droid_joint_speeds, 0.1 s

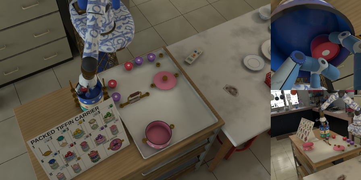R joints 15 35 -18 96 -2 55 115, 447 -262 153, -18 -13 -98, -79 -57 22, 48, tips 0 28 102, 31 16 147, -31 15 147. Torso joints 581. Base. Camera 1308 -420 1419, -49 25 -84, 46 89 -1

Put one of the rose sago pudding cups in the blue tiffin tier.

[0.00, 0.00, 0.00, 0.00, 0.00, 0.00, 0.00, 0.59, 0.000, 0.000, 0.000, 0.030, 0.020, 0.000, -0.030, 0.020, 0.000, 0.000, 0.000, 0.000, 0.00]
